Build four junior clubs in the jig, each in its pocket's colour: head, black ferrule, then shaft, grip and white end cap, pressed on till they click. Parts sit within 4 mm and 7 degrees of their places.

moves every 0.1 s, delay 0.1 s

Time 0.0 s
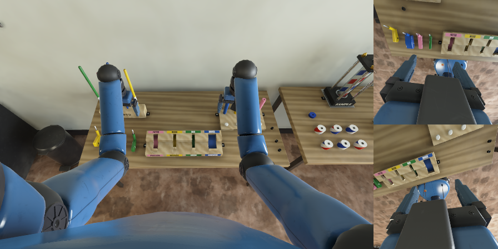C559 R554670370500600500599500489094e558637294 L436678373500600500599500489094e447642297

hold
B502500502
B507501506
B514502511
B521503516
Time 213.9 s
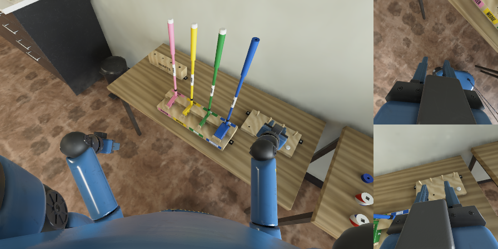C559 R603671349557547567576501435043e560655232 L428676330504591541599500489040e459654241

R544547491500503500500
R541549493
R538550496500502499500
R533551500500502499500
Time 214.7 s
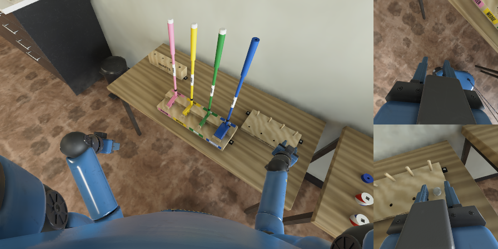C559 R632710347561547564572500431043e562655242 L428676330504591540599500489040e458654241

hold
hold
hold
hold
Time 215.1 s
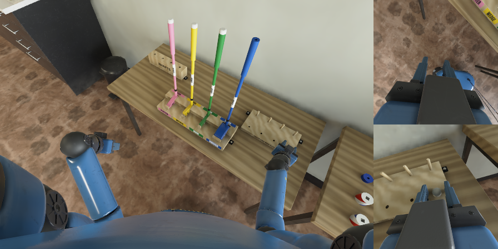C559 R633712348561547564572500431043e563655245 L428676330504591541599500489040e459654241

R500500500500500500460
R500500500500500500460
R500500500500500500460
hold
R500500500500500500467
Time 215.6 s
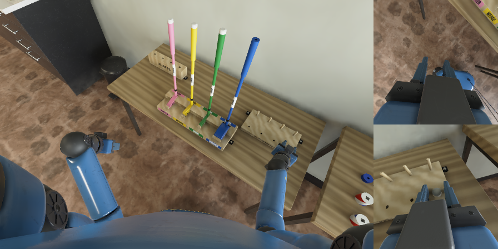C559 R633712348561547564572500431033e563655245 L428676330504591541599500489040e459654241

hold
R500498500
R499489500
R497478500
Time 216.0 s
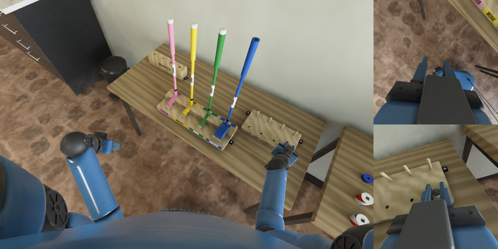C559 R633712348561547564572500431022e563655245 L428676330504591541599500489040e459654241

R492466502
R486456504
R481447505501499499500
R478441506
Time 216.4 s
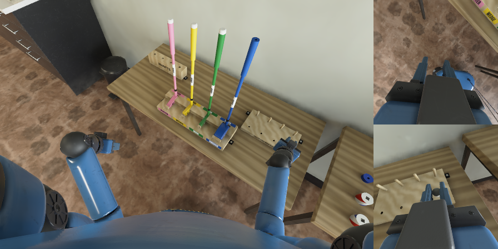C559 R630698349561547564572500431022e561655240 L428676330504591541599500489040e459654241

R477439507501499499500
R477438507501498500500
R477439507
R477439508500499499500
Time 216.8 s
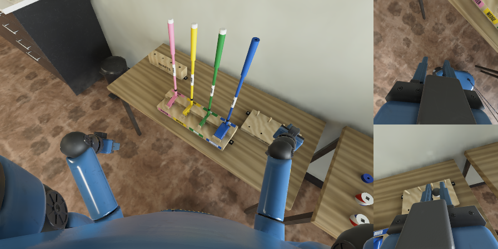C559 R619672351560546566574500433022e560655237 L428676330504591541599500489040e459654241

R476439509500498499500
R476439510
R475439510501499500500
R475439511501498500500
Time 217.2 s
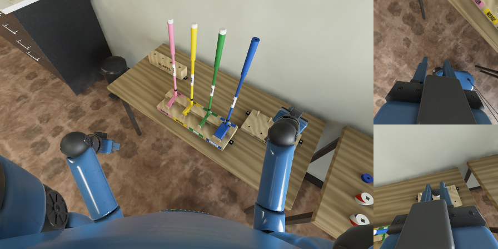C559 R609645355558545567576500434022e562655245 L428676330504591541599500489040e459654241

R474440511500498500500
R473441511500498500500
R472441512
R470442513500499500500
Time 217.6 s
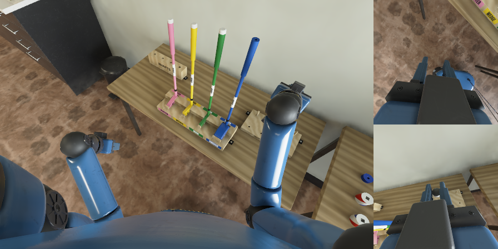C559 R597619359556545569577500437022e562651265 L428676330504591541599500489040e459654241

R468444514499498500500
R465446516
R462449517500498501500
R459453518500498501500
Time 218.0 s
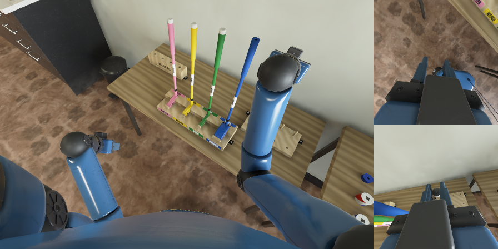C559 R583594365555546570579500438022e555639290 L428676330504591541599500489040e459654241

R455462519
R455473518499499500500
R463488514
R476499509500499500500
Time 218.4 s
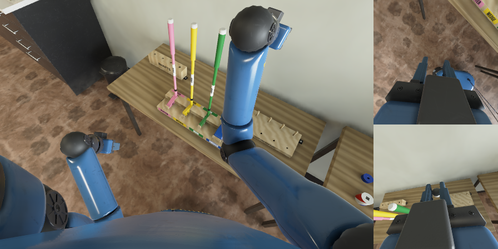C559 R564577373553547571580500440022e541625304 L428676330504591541599500489040e459654241

R489503504
R498502501
hold
hold
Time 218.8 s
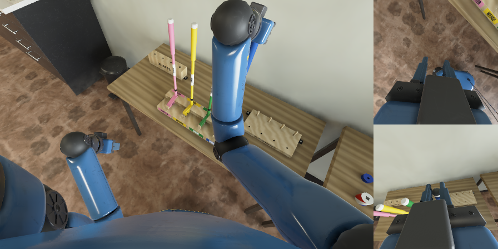C559 R557578376553547571580500441022e537623304 L428676330504591541599500489040e459654241

R500500500
hold
hold
hold
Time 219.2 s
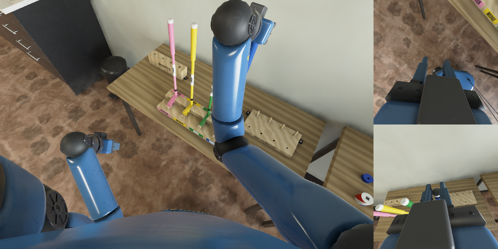C559 R557578376553547571580500441022e537623304 L428676330504591541599500489040e459654241

R500502500
R500503500
R500504500
R500504500
R500505500
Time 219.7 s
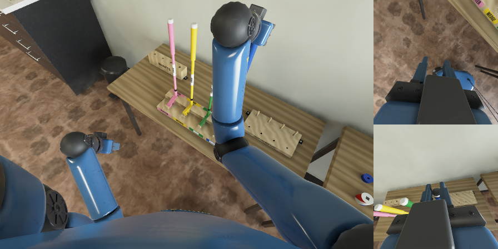C559 R557579376553547571580500441022e537624303 L428676330504591541599500489040e459654241

R500505500
R500507500
R500509501499500501500
R500512502498500501500
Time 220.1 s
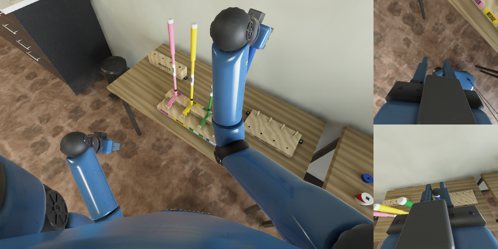C559 R557581376553546571580500441022e538626302 L428676330504591541599500489040e459654241

R501516504497500501500
R502516504496500501500
R501515504
R501510503496500501500
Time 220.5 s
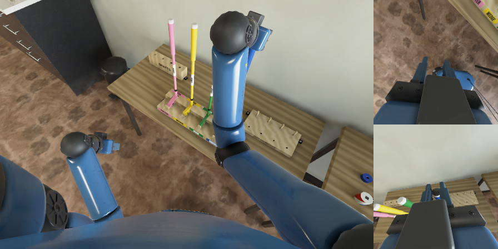C558 R558582377553545572580501441022e539627303 L429676331504591541599500489040e459654242

R500506502497500501500
R500505501498500501500
hold
hold
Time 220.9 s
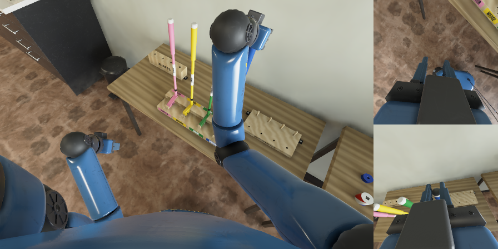C559 R557581376553546571580500440022e538626302 L428676330504591541599500489040e459654241

R500500500500500500500
hold
hold
hold
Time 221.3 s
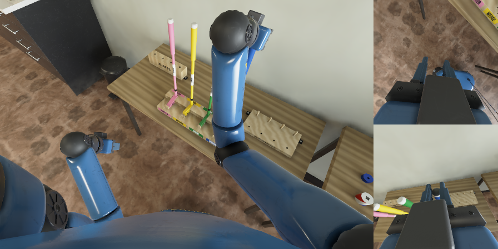C559 R557581376553546571580500440022e538627302 L428676330504591541599500489040e459654241

R500500500
R500500500500500500529
hold
hold
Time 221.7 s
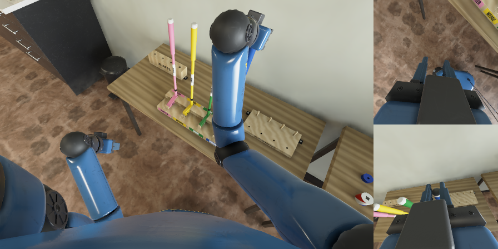C559 R557582376553546571580500440022e538626302 L428676330504591541599500489040e459654241

hold
hold
hold
hold
R498498496499500500500
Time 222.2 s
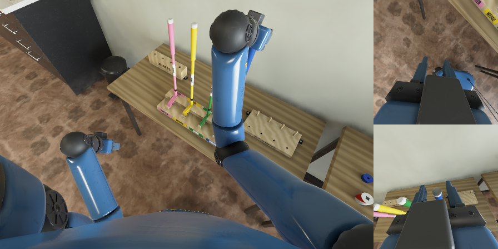C559 R557582376553546571580500440051e538627301 L428676330504591541599500489040e459654241

R493495491
R488495485
R485500479
R482510473501500499500
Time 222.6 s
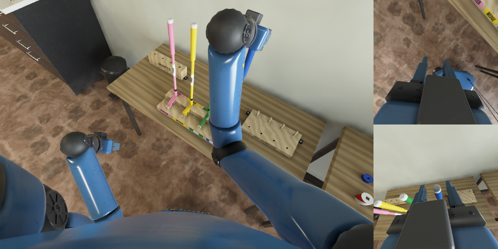C559 R554580372553547571580500440051e535626301 L428676330504591540599500489040e459654240

R479522469
R478533469501500500500
R478540473
R481544477499500500500
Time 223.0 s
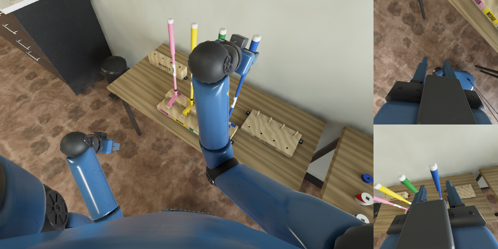C559 R546589360553545572581500441051e532635289 L428676330504591540599500489040e459654241

R485546481498500501500
R490541486
R494531491499500501500
R497518495
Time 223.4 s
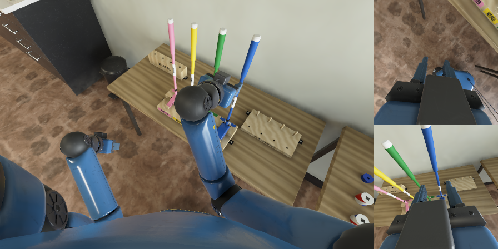C559 R539608351553546571581500441051e536645272 L428676330504591541599500489040e459654241

R499507498
hold
hold
hold
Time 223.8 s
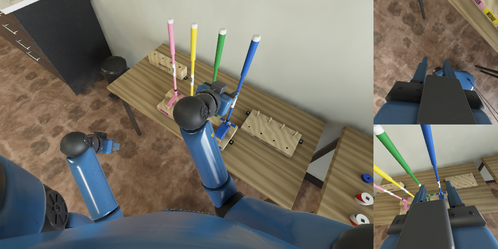C559 R538613350552547571581500441051e538647268 L428676330504591541599500489040e459654241

hold
hold
hold
hold
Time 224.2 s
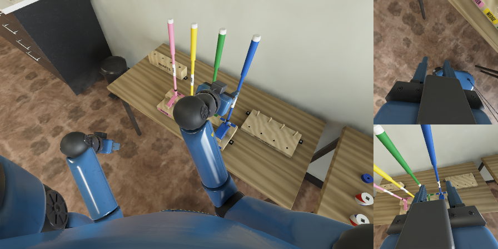C559 R538613350552547571581500441051e538647268 L428676330504591541599500489040e459654241

hold
hold
hold
hold
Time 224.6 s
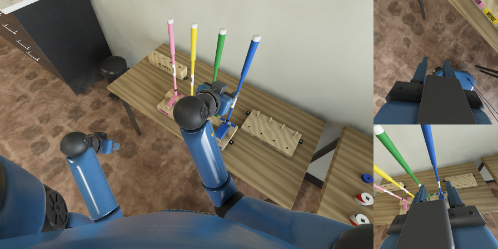C559 R538613350552547571581500441051e538647268 L428676330504591541599500489040e459654241

done
